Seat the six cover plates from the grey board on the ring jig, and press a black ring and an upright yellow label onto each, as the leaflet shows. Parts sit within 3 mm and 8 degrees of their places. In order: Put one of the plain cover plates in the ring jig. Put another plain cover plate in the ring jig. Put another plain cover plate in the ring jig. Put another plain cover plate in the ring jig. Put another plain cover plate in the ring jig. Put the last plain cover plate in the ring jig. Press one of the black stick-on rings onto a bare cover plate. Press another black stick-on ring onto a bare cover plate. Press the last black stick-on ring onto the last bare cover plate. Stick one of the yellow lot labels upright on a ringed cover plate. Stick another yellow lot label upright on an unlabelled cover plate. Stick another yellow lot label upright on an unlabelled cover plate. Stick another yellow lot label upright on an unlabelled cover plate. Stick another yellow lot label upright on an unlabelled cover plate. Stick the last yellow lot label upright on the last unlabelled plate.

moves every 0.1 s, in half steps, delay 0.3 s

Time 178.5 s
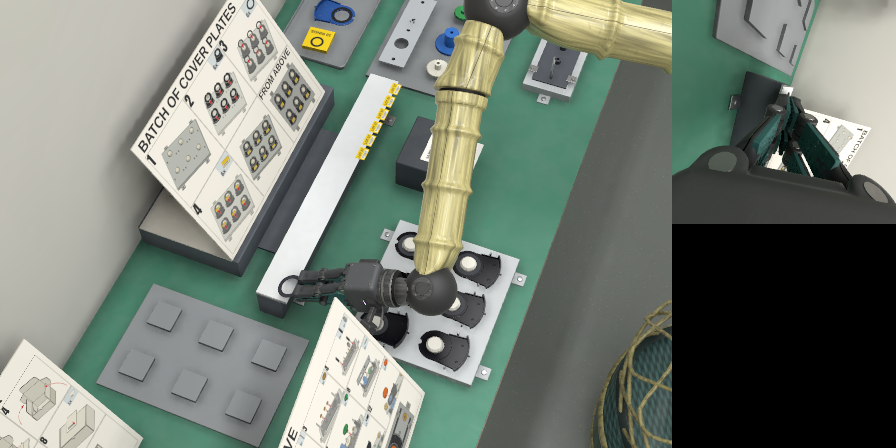C557 R468908478409534525467406510000e552827563

R515478495499500497500
R541482484497502493500
R569494473498504489500e500496496
R589504464497506486500
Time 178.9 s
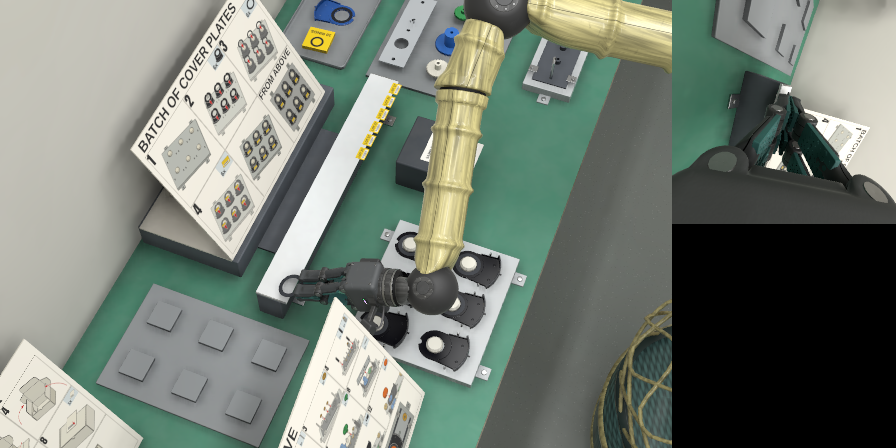C557 R469907478409534525467406510000e552826563

R601510460495508482500
R607516459493510481500
R609522458495510482500
R608526457495508482500e490524468
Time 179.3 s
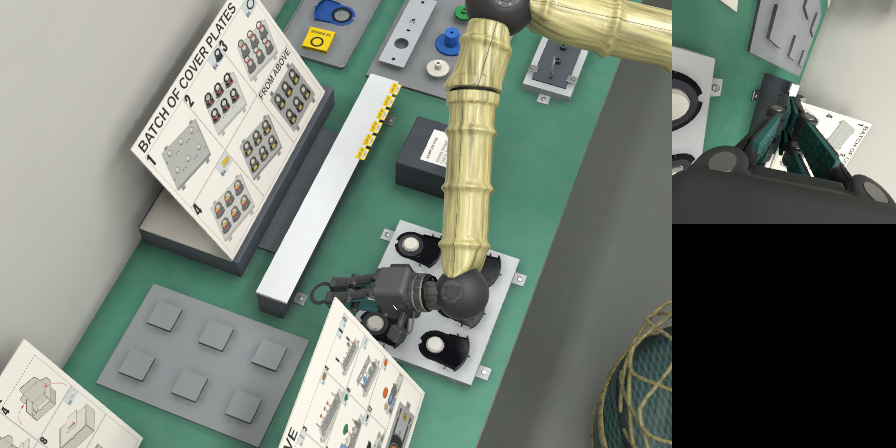C557 R485906472414543526459410513000e553825562

R604528459495508482500e489530472
R600526462495508482500e490530463
R592524463495506485500
R569518473496506488500e495502466
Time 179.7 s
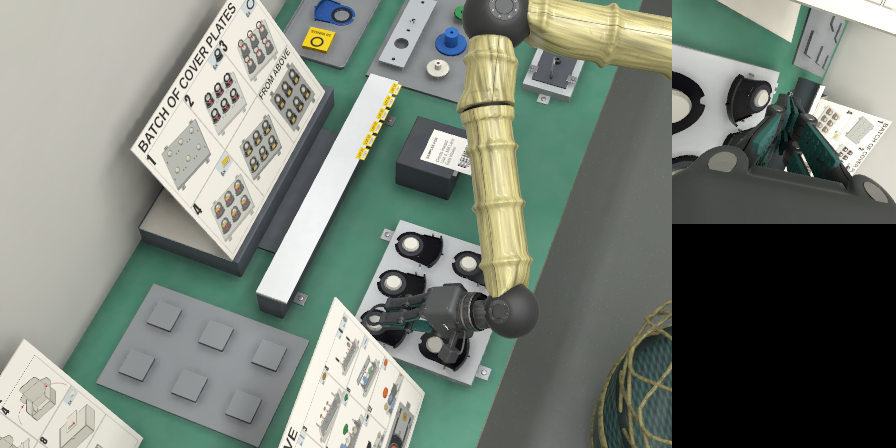C557 R508910463422555529449416520000e551827557

R544512483498504492500e500472467
R523504491e502474475
R513502494499500497500
hold
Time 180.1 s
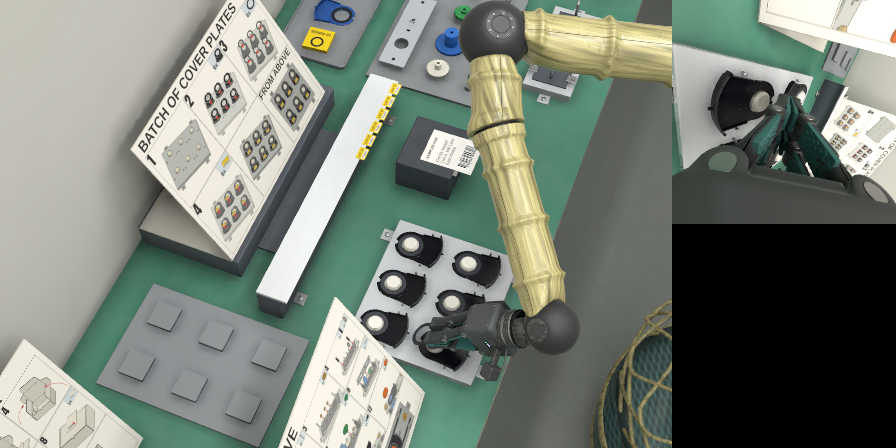C557 R525914457428563530442422525000e549831549

hold
hold
hold
hold
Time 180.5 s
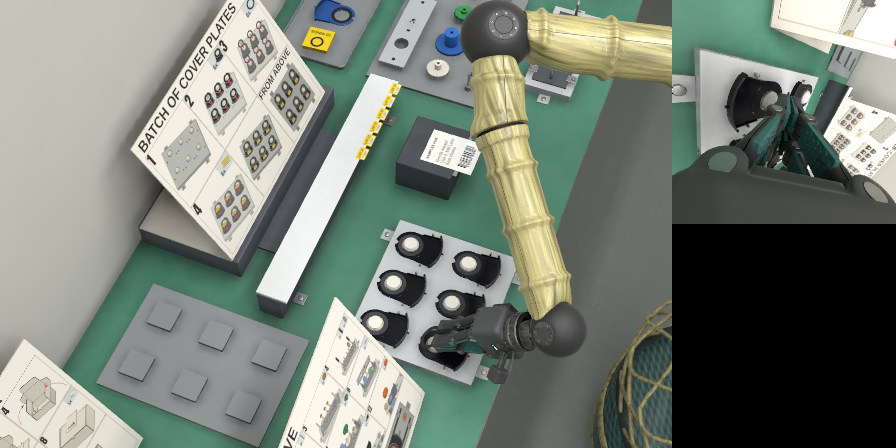C557 R527915456430564530441423526000e550828546

R501508498
R502514497
hold
R501502498500500500510
R500500500500500500503
